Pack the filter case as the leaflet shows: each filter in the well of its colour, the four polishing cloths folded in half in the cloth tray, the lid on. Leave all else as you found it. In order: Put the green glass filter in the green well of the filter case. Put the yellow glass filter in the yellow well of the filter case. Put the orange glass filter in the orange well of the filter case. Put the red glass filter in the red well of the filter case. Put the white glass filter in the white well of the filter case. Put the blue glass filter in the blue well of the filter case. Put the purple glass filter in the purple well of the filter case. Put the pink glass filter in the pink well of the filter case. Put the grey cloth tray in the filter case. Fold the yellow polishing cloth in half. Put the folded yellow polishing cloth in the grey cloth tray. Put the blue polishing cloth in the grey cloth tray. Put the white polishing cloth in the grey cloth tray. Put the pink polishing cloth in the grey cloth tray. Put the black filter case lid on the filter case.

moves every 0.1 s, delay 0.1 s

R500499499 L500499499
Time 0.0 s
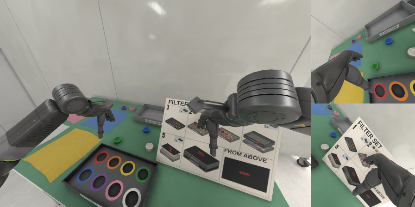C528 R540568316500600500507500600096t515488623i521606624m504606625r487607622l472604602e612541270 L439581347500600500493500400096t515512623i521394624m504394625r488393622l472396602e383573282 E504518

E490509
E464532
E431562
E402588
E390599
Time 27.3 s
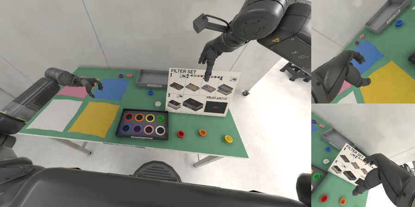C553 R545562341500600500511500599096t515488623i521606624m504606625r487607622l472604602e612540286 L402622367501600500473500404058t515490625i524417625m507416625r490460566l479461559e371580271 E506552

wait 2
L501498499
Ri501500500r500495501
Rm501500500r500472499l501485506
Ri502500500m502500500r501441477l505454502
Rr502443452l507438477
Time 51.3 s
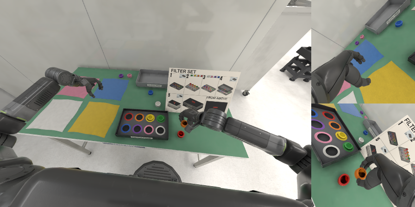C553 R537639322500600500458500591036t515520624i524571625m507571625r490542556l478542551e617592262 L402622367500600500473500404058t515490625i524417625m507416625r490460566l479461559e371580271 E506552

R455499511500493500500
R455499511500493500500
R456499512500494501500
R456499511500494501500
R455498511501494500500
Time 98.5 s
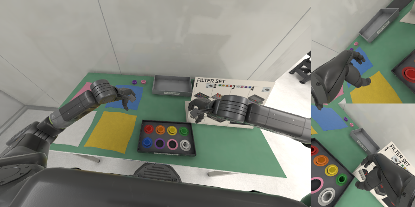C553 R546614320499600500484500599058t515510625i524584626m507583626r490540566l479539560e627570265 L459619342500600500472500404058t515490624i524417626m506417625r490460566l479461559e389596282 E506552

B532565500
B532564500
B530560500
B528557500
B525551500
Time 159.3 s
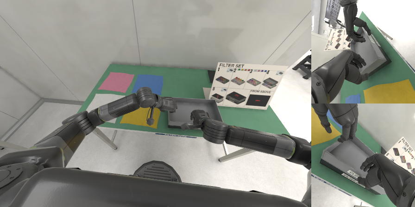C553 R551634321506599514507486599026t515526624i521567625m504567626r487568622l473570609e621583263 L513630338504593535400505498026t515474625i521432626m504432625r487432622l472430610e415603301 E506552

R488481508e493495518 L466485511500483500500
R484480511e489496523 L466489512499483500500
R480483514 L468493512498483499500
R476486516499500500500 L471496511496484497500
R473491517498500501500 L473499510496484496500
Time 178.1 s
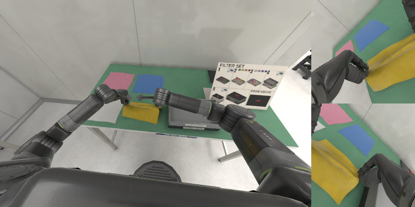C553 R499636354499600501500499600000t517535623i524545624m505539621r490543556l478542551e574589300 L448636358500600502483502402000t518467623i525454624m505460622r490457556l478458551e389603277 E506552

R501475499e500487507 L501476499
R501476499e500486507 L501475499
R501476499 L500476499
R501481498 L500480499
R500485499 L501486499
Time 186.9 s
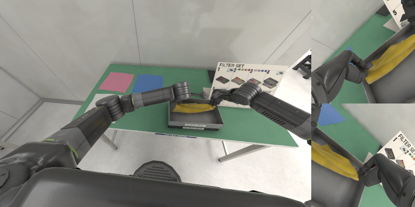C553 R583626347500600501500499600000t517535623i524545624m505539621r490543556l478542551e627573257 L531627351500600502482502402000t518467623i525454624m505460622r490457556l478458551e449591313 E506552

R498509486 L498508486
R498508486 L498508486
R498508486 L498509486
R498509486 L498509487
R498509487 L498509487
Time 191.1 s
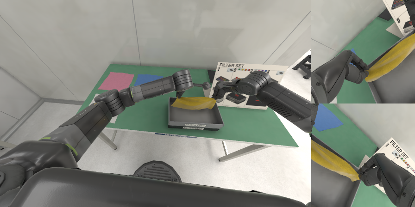C553 R584614352500600500500500600000t516538623i525546624m505537620r490543556l478542551e626571260 L531615356500600502482502402000t518467623i525453624m505460622r490457556l478458551e450586316 E506552

R501488510 L498489511
R500491508 L499491508
R500494504 L499495504
L499497501
hold
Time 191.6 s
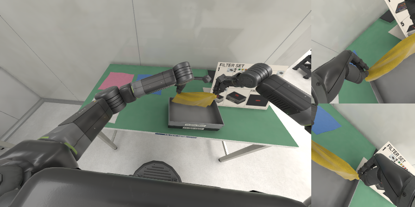C553 R585610356500600500500500600000t516538623i525546624m505537620r490543556l478542551e624570264 L531611360500600502482502402000t518467623i525453624m505460622r490457556l478458551e451582317 E506552

hold
hold
hold
hold
hold
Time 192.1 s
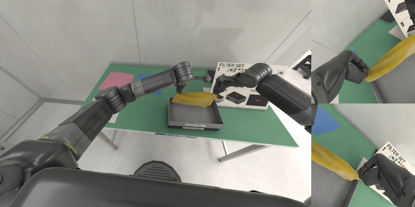C553 R585610357500600501500499600000t516538623i525546624m505537620r490543556l478542551e624570264 L531611360500600502482502402000t518467623i525453624m505460622r490457556l478458551e451582317 E506552

hold
hold
hold
hold
hold
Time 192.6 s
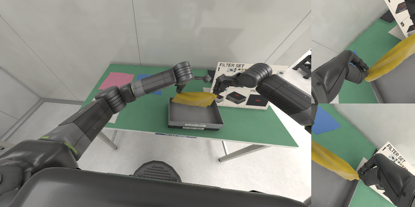C553 R585610357500600501500499600000t516538623i525546624m505537620r490543556l478542551e624570264 L531611360500600502482502402000t518467623i525453624m505460622r490457556l478458551e451582317 E506552

hold
hold
R498495500 L496495500
R496490501e499494505 L494490501
R493483503 L492484503
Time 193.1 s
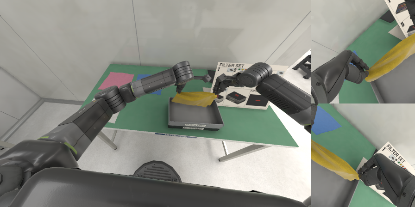C553 R584609357500600501500499600000t516538623i525546624m505537620r490543556l478542551e624570264 L531610361500600502482502402000t518467623i525453624m505460622r490457556l478458551e451582317 E506552

R491480504 L490480504
R488479505 L487478506
R485480506 L483480507
R478485508 L476486508
R471491510 L470492510e476495503
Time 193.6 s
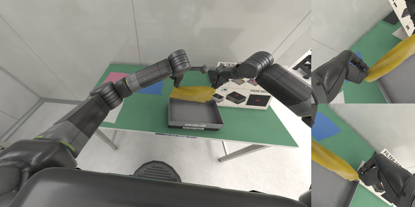C553 R579600360500600501500499600000t516538623i525546624m505537620r490543556l478542551e622567269 L525601364500600502482502402000t518467623i525453624m505460622r490457556l478458551e448578319 E506552

R465496512 L464497512
R462498512 L461498513
R462499512 L460500512
R462500512 L461500512
R463500512 L462500512
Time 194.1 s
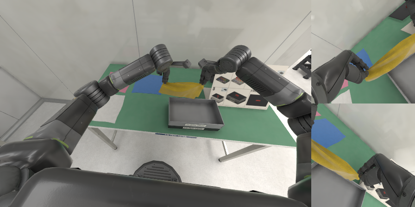C553 R562599366500600500500500600000t516538623i525546624m505537620r490543556l478542551e614569281 L508600370500600502482502402000t518467623i525453624m505460622r490457556l478458551e434578319 E506552

R462500512e476499524 L461499512
R462500512 L461500512
R462499512 L460500513
R462500512 L461500513
R463500512 L461500512e475496493
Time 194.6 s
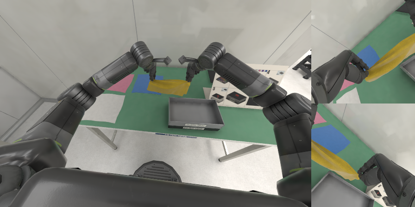C553 R543599372500600500500500600000t516538623i525546624m505537620r490543556l478542551e601569293 L490600376500600502482502402000t518467623i525453624m505460622r490457556l478458551e420578316 E506552

R463500512 L462500512e475495492
R463499512 L462499512
R463500512 L462499513
R463500512 L462500513
R464500512 L462500512
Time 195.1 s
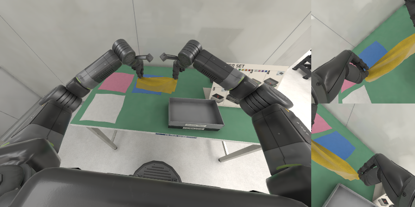C553 R525600379500600500500500600000t516538623i525546624m505537620r490543556l478542551e586569303 L471601383500600502482502402000t518467623i525453624m505460622r490457556l478458551e408577312 E506552

R464500512 L462501512
R466504511 L464503512
R468508510e468497508 L467507510
R475512507 L474511507
R481515505 L480515505
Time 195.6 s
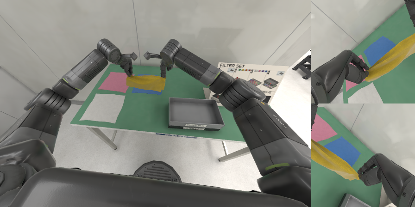C553 R507602385500600500500500600000t516538623i525546624m505537620r490543556l478542551e569567309 L454603389501600502482502402000t518467623i525453624m505460622r490457556l478458551e400577307 E506552

R488519503 L487519503
R491521502 L489520501
R493523500 L491522500
R494523499 L492522499
R495523497 L493522497
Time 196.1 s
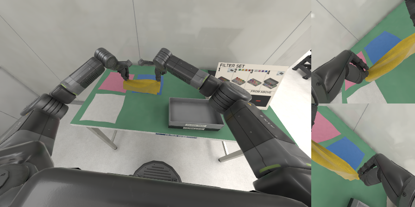C553 R501611387500600500500500600000t516538623i525546624m505537620r490543556l478542551e561571309 L448612390500600502482502402000t518467623i525453624m505460622r490457556l478458551e397580303 E506552

R496521494 L494520494e494505493
R497518489 L496517490
R499515486 L497513486
R500513484 L499511483
R501512482 L499510482
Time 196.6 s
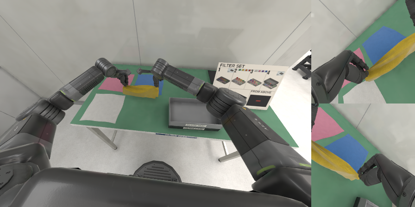C553 R498622383500600501500499600000t516538623i525546624m505537620r490543556l478542551e560576308 L445623387500600502482502402000t518467623i525453624m505460622r490457556l478458551e394583299 E506552

R500511482 L499510483
R500511482e509507496 L499509483
R500511483 L499509483
R501510482 L499510482
R500510482 L499509482
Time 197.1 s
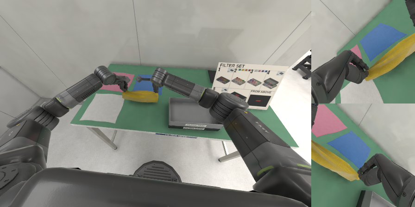C553 R497627375500600501500499600000t516538623i525546624m505537620r490543556l478542551e564581306 L444628379500600502482502402000t518467623i525453624m505460622r490457556l478458551e389586294 E506552

R500510482 L499509482
R500511482 L499509482
R500511482 L499510482
R500510483 L499510482
R500510483 L499510483
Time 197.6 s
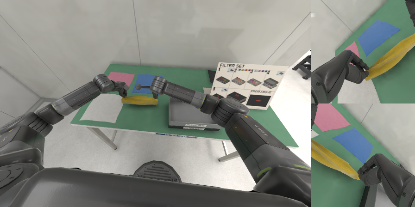C553 R497633367500600501500499600000t516538623i525546624m505537620r490543556l478542551e567585304 L443633370500600502483502402000t518467623i525453624m505460622r490457556l478458551e385587288 E506552

R500511483 L499510483
R500511483 L499510483
R500511485e504505497 L499510485
R500510486 L500510486
R500509487 L499509487
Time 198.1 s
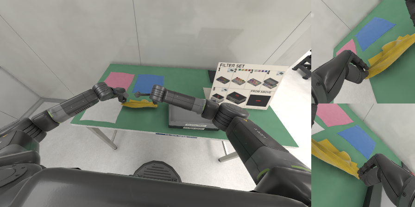C553 R496638359500600501500499600000t516538623i525546624m505537620r490543556l478542551e569589301 L442639363500600502482502402000t518467623i525453624m505460622r490457556l478458551e381588283 E506552

R500509488 L499509488
R501509489 L500509488
R501510489 L500509488e496498495
R501510489 L500509489
R500510489 L499509489
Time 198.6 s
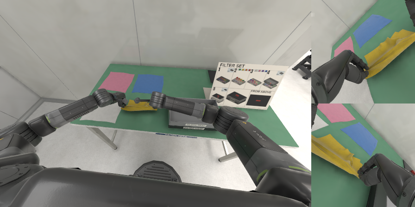C553 R495643354500600501500499600000t516538623i525546624m505537620r490543556l478542551e570592299 L442644357500600502482502402000t518467623i525453624m505460622r490457556l478458551e379589279 E506552

R500510489 L500510489
R500510489 L500509489
R501506493 L500506493
hold
hold
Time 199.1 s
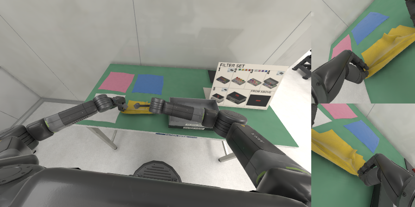C553 R495648350500600501500499600000t516538623i525546624m505537620r490543556l478542551e570596297 L441649353500600502482502402000t518467623i525453624m505460622r490457556l478458551e378589277 E506552

hold
R501503496 L500503495
R501507492 L500507492
R500509490 L500508490
R500508491 L500507491
hold
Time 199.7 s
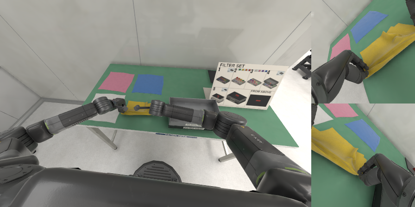C553 R495650347500600501500499600000t516538623i525546624m505537620r490543556l478542551e570597296 L441651351500600502482502402000t518467623i525453624m505460622r490457556l478458551e378590275 E506552

L500501497
hold
hold
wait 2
Rt502519492i495491496m500500499l500499501 Lt500479492i495510495m499503497
Rt500505498i499503500m501513504r500500503l501498502 Lt499491497i499497500m501489501r500501502l501501503
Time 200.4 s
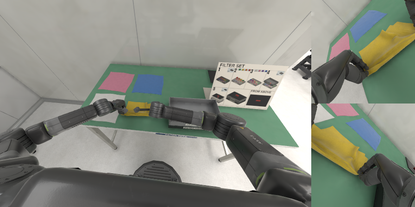C553 R495652346500600501500499600000t516538623i524546624m505537620r490543556l478542551e570598296 L441652350500600502482502402000t518467623i525453625m505460622r490457556l478458551e377590274 E506552

Rt499489501i501518501m503530506r500496506l500499505 Lt497506500i500482501m501475503r500502507l501502507
Rt499483502i501521501m502531505r500497508l501499505 Lt496513501i501480501m500473503r500502508l500502505
Rt499483502i500520499m500522502 Lt497515502i500483500m499478502r500501506
Rt500491501r500501503l500500502 Li499490500m499490501r500500502l500500502
Rt500497500r500500502l500500502 Lt500502501r500500502
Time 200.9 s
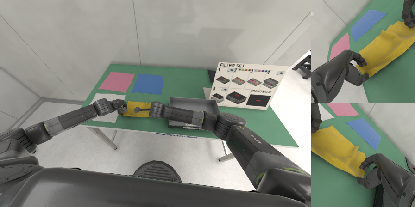C553 R495652346500600500500500600032t515523624i524570626m507571625r490540564l479540557e570598296 L441652350500600502482502402032t515477624i524432625m506429625r490460565l478461557e377590274 E506552

Ri500501500 Li500498500
Ll501500501
R501499499l500499501
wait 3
Rt500501500
R502500499 L502499500
hold
L502499499
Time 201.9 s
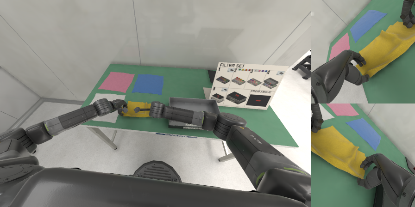C553 R495652346500600500500500600035t515522624i524572625m506572625r490540566l478539559e571598296 L441652350500600502482502402035t515478625i524429625m506428626r490460566l479461559e377590274 E506552

hold
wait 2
R501495499 L501494499
R501490499 L501489499
R501485499 L501484500
R501482500e502491505 L501481500
